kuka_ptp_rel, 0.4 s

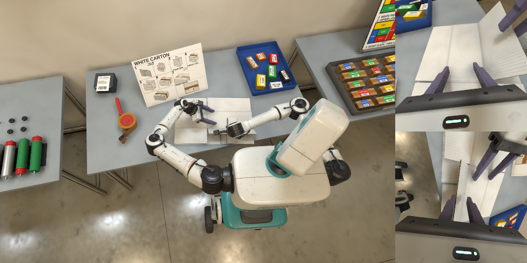R joints 87 -8 -97 101 -116 93 23, 381 101 100, 41 -3 -91, 91 -7 41, 36. L joints 67 52 -87 79 -53 55 -81, 512 168 31, 5 -72 -69, -100 -7 0, 75. Torso joints 402. Base. Camera -154 318 1264, 42 -4 -91, -6 -100 1

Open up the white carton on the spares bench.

R: PTP_REL {A1 -1.44, A2 10.94, A3 0.82, A4 7.32, A5 -6.35, A6 -10.98, A7 -3.72}
R: GRIP(34.2)
L: PTP_REL {A1 -0.11, A2 -0.01, A3 0.00, A4 0.00, A5 -0.01, A6 -0.09, A7 -0.07}
